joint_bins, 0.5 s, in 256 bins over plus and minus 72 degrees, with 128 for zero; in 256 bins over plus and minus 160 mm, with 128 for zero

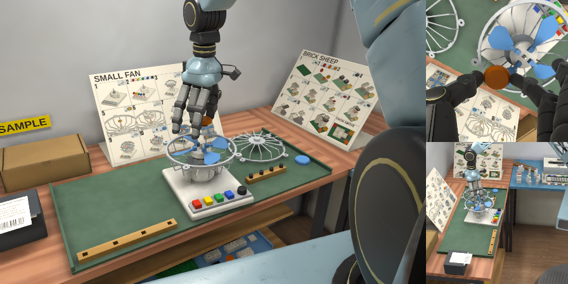R joints 18 43 23 94 -22 46 -118, 779 -23 193, 2 0 -100, -67 74 -1, 41, tips 0 -34 176, 30 95 176, 0 31 178, -30 96 176. Torso joints 571. Camera -49 235 566, 84 -29 -46, -32 -95 1

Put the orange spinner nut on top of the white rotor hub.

130 125 133 143 120 119 112 44 128 128 128 128 128 128 128 128 128 128 128 128 128
